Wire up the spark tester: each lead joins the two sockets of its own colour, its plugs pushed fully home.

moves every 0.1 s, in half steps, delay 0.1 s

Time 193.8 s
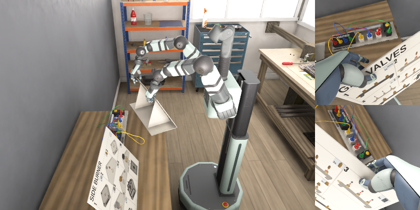C533 R468684611536593492412530463014t512534603i517577607m502544606r490559602e541617616 L491684555527579555580450533017t513467604i517420607m504456607r489443602e553605495

R505496438500520500500 L463498426500520500500t501490496r500501499
R504498436500520500500r500499500 L461498425500520500500
R502498436500520500500 L459498426500520500500m502511494
R500498437500520500500 L460498430500518500500
R500498437500520500500 L459498431500518500500
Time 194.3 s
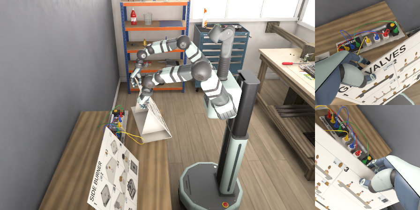C533 R468683595534593486407531479013t512534603i517575607m502544606r490557602e544613605 L481683536536579549585450518014t512467603i517424608m501456606r489443602e549608487

R496498437500518500500m502489494 L457498433500518500500
R491498437500516500500 L456498434500516500500
R489498446500514500500 L460498445500512500500
R485498459500510500500 L465498456500508500500
R483500475 L474498474
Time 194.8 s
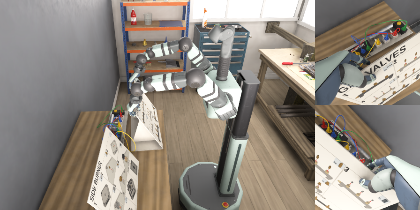C533 R465683578532593481405531494013t512534603i517575607m501544606r489557602e544613595 L469684518543579543586450505014t512467603i517425608m501457606r489443602e542615483

R486500486t501510497m503488494r500499500 L482500488
R492500497 L492500497
L500500500
hold
hold
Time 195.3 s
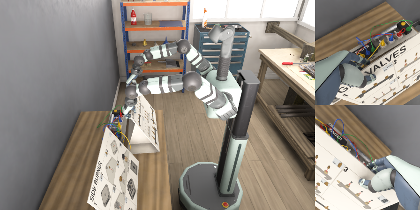C533 R462684574531593480405531496014t513533604i518576607m507543606r489556602e542616594 L464684514544579543587450503014t512467603i517425608m501457606r489443602e538618482

Rt500506498m497495497 L503500501500500500500t501494498m502506497
Rt500501500m499500500 Lt500499500m500501500
Rt500499500i500501500m501501500r500501500 Lt500501500i500499500m500499500r500499500
hold
Rt500499500i500502500m501501500r500502500 Lt500500499i500498500m500499500r500498500
Rt500499500i500502500m501502500r500502500 Lt500500499m500498500r500498500
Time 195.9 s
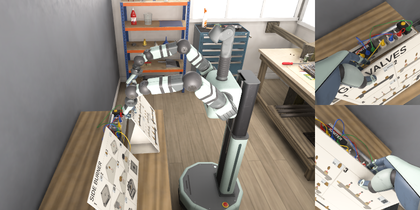C533 R462684574531593480405531496018t512530604i518577607m507544607r489557602e542616594 L464684514544579543587450503018t511470604i517423608m501456606r489442602e538618482

R503500501t500495499i500504499m501506499r500504500 Lt500502500m499497500r500497500
Rt501494500m501505500 Lr500499500
Ri499500500m500505500 Lt501502500
Rt500494500i499502499m499507500r500501500 L503498501t500501500i500499500
Rt500493500i499504499m498509500r500501500 Lt501505500i500495499m500497499r501500500
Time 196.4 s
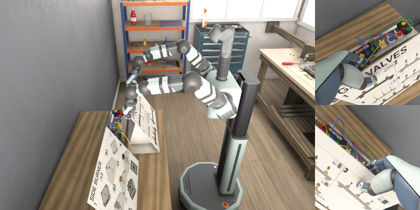C533 R462684574531593480405531496027t513524604i519580607m507548606r489561602e542616594 L464684514544579543586450503021t512472604i517423608m501454606r489439602e538618482

Rm498511500 Lt501509501i500493499m501494500
Ri499503499m498510500 Lt501509501m502491500r501499500
Rt500498500i500500499m498506500 Li500496499m501489501
Ri500499499 Li500497499m500490500
Ri500498499 Lt500502500i500499499m501493500
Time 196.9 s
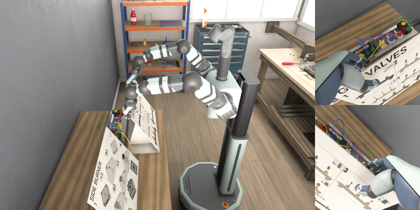C533 R462684574531593480405531496041t513518604i518582606m504561605r489562602e542616594 L464684514544579543586450503038t513481605i517417606m502444606r490438602e538618482

Li500501499
R502498504i500498500 L502498504
Ri500498500 L502498506i500502500
R502500504i500497500
Ri500497500 Li500503500
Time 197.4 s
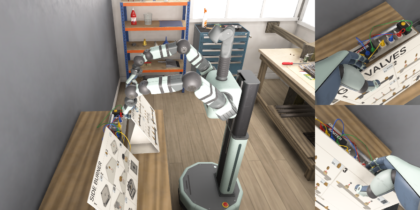C533 R461684574531593480405531496040t513518604i518579605m504561605r489562602e542616594 L464684514544579543586450503042t512483604i517419605m503438606r490438602e538618483

Ri500497500 Li500503500
Rt500496500i500500501m500503500r500503500 Lt500504500i500501500m500497500r500497500
R501490502t500491500i500507500m500509500r500509500 L498492496t500508500i500493500m500492500r500492500
R496478506i500506500m500508500 L494482492t500508500i500494500
R491460510i500503500 L485466485i500497500
R484442513i500499500 L477450475i500502500
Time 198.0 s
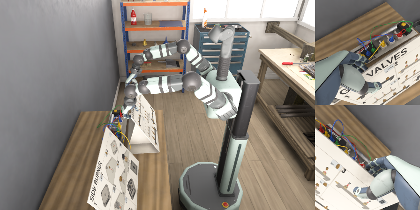C533 R461682575531593480405531496052t513511604i518582605m504568606r489569602e541616595 L463682513544579543586450503053t512489605i517416606m503432606r490431602e538619483

R485428517i500497500 L476438469
R491420521i500497500 L481432465i500503500
R520428527i500497500 L512438467
R557450528 L554454474i500503500
R575468525i500497500 L576468480
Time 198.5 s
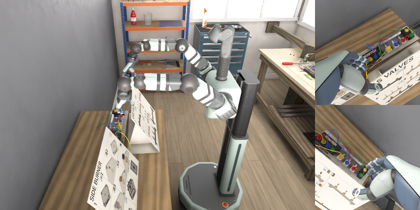C533 R458664580531593480405531496053t513509604i518579606m504570605r489570602e541615602 L458667505544579543586450503054t512491605i517419606m503430606r490430602e537620483

R570478519i500497500 L572478486i500503500
R542490513i500497500 L543490493
R511500506i500497500 L510500498i500503500
hold
Ri500497500 Li500503500
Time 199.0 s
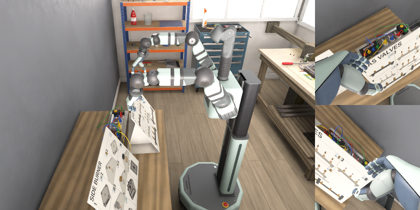C533 R472659584531593480405531496051t513509604i518575605m504570605r489570602e553606602 L472662501544579543587450503052t512491605i517423606m503430606r490430602e549611478

Ri500497500 Li500503500
Ri500497500 Li500503500
Ri500497500 Li501503500
R506496500 L507496501i501503500
R504498500i500499500 L505496502
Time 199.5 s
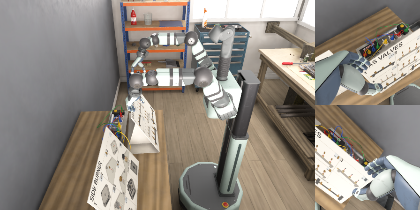C533 R472659584531593480405531496049t513509604i517571605m504570605r489570602e554606602 L472662501544579543587450503050t512491605i517427606m503430606r490430602e549611478

R504498500
L504498500
hold
hold
hold
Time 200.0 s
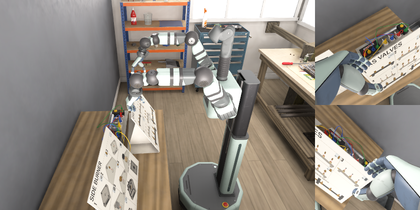C533 R472659584531593480405531496049t513509604i517570605m504570605r489570602e554606602 L472662501544579543586450503049t512491605i518429606m503430606r490430602e550610478

hold
hold
hold
hold
hold
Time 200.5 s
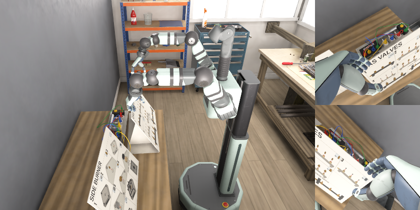C533 R472659584531593480405531496049t513509604i517570605m504570605r489570602e554606602 L472662501544579543586450503049t512491605i518429606m503430606r490430602e550610478

hold
hold
hold
hold
hold
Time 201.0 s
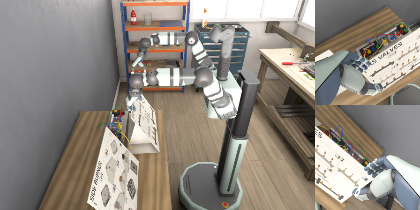C533 R472659584531593480405531496049t513509604i517570605m504570605r489570602e554606602 L472662501544579543586450503049t512491605i518429606m503430606r490430602e550610478

done
